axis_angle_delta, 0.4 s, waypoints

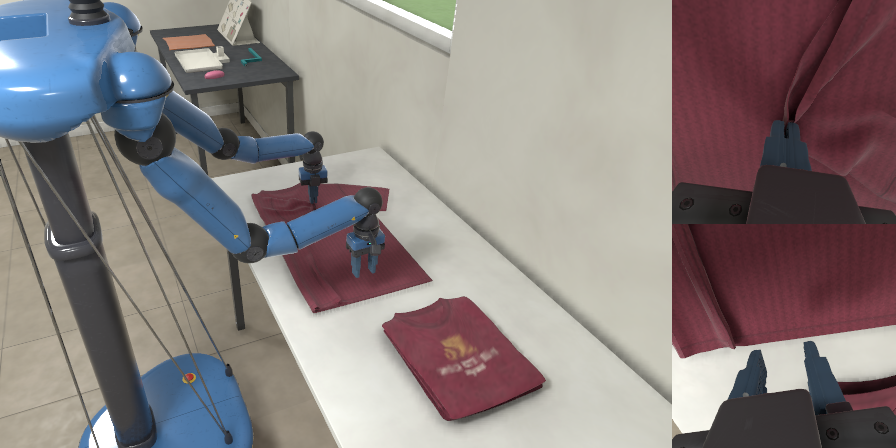R 583 -220 97, 0 0 -100, 100 0 0, 39. L 635 285 30, 0 0 -100, -98 17 0, 2. Base. Camera 20 -1251 1050, 35 75 -56, 91 -41 2

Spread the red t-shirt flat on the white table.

right position: 0.0 0.0 0.0; rotation: 0.43 0.77 -0.46 0.1
left position: 0.7 -0.3 0.1; rotation: -0.94 0.18 0.30 0.1; gripper: 2.6
base: 0.0 0.0 0.0
